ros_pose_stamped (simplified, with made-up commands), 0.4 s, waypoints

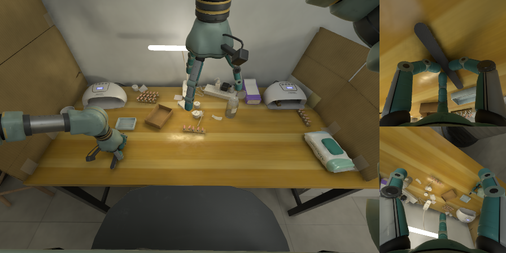R 439 -35 376, 0 0 -100, 0 100 0, 142, tips 0 -82 147, 71 41 147, -71 41 147. L 463 312 6, 11 0 -99, -3 100 0, 17, tips 0 22 133, 11 -7 131, -13 -8 131. Camera 103 2 631, 63 0 -78, 1 -100 0
right_pose: {position: {x: 0.4389, y: -0.0345, z: 0.3762}, orientation: {x: -0.001, y: -1.000, z: 0.001, w: 0.001}}
right_gripper: {position: 0.1421}
right_thumb: {thumb_x: 0.0000, thumb_y: -0.0818, thumb_z: 0.1467}
right_index: {index_x: 0.0707, index_y: 0.0408, index_z: 0.1467}
right_middle: {middle_x: -0.0707, middle_y: 0.0408, middle_z: 0.1467}
left_pose: {position: {x: 0.4632, y: 0.3117, z: 0.0057}, orientation: {x: -0.015, y: 0.998, z: 0.001, w: 0.056}}
left_gripper: {position: 0.0171}
left_thumb: {thumb_x: 0.0000, thumb_y: 0.0217, thumb_z: 0.1326}
left_index: {index_x: 0.0107, index_y: -0.0070, index_z: 0.1315}
left_middle: {middle_x: -0.0131, middle_y: -0.0076, middle_z: 0.1312}

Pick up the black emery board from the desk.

right_pose: {position: {x: 0.4387, y: -0.0346, z: 0.3763}, orientation: {x: -0.001, y: -1.000, z: 0.001, w: 0.001}}
left_pose: {position: {x: 0.4633, y: 0.3117, z: 0.0024}, orientation: {x: -0.015, y: 0.998, z: 0.001, w: 0.054}}
left_gripper: {position: 0.0145}
left_thumb: {thumb_x: 0.0000, thumb_y: 0.0178, thumb_z: 0.1302}
left_index: {index_x: 0.0117, index_y: -0.0050, index_z: 0.1315}
left_middle: {middle_x: -0.0136, middle_y: -0.0063, middle_z: 0.1311}
